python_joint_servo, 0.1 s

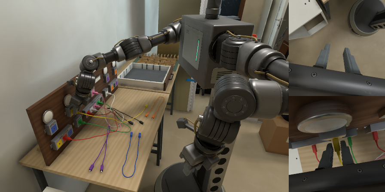R joints 76 -18 -62 13 -56 -51 122, 726 -19 1013, 40 -19 -90, -42 -91 0, 19. L joints 85 98 -84 126 -79 11 49, 300 503 1101, 8 -24 -97, -94 -34 0, 32. Torso joints 886. Base. Camera 506 870 1572, -14 -86 -49, -99 16 0
right.servo_j([1.328, -0.308, -1.084, 0.227, -0.978, -0.897, 2.125])
right.gripper.move(0.019)
left.servo_j([1.480, 1.711, -1.466, 2.195, -1.383, 0.195, 0.851])
left.gripper.move(0.032)
torso.move(0.886)
base.move(0.000, 0.000, 0.000)

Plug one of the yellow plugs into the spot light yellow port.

right.servo_j([1.329, -0.309, -1.084, 0.226, -0.979, -0.897, 2.128])
right.gripper.move(0.032)
